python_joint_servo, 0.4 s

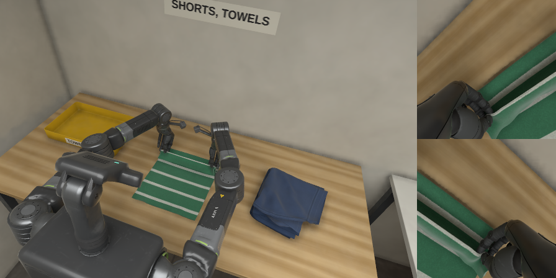R joints 95 6 -100 34 95 -78 27, 638 -107 58, -50 -1 -87, 87 0 -50, 0, tips 15 49 121, 26 57 125, 4 59 126, -13 52 122, -27 53 109. L joints 88 10 -75 38 72 -86 26, 637 131 57, -50 0 -86, -86 0 50, 0, tips 15 -47 121, 20 -60 126, 4 -57 125, -12 -51 122, -28 -54 109. Torso joints 235. Base. Camera -166 -300 1010, 70 19 -69, 33 -94 8
right.servo_j([1.666, 0.112, -1.744, 0.590, 1.654, -1.367, 0.472])
right.gripper.move(0.000)
right.move_thumb(0.015, 0.049, 0.121)
right.move_index(0.026, 0.057, 0.125)
right.move_middle(0.004, 0.059, 0.126)
right.move_ring(-0.013, 0.052, 0.122)
right.move_little(-0.027, 0.053, 0.109)
left.servo_j([1.535, 0.179, -1.310, 0.657, 1.251, -1.502, 0.461])
left.gripper.move(0.000)
left.move_thumb(0.015, -0.047, 0.121)
left.move_index(0.020, -0.060, 0.126)
left.move_middle(0.004, -0.057, 0.125)
left.move_ring(-0.012, -0.051, 0.122)
left.move_little(-0.028, -0.054, 0.109)
torso.move(0.235)
base.move(0.000, 0.000, 0.000)

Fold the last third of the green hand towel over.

right.servo_j([1.654, 0.153, -1.752, 0.678, 1.619, -1.302, 0.525])
right.move_thumb(0.021, 0.076, 0.104)
right.move_index(0.020, 0.037, 0.116)
right.move_middle(0.004, 0.047, 0.120)
left.servo_j([1.508, 0.210, -1.315, 0.723, 1.222, -1.455, 0.494])
left.move_thumb(0.020, -0.077, 0.103)
left.move_index(0.020, -0.037, 0.116)
left.move_middle(0.005, -0.045, 0.120)
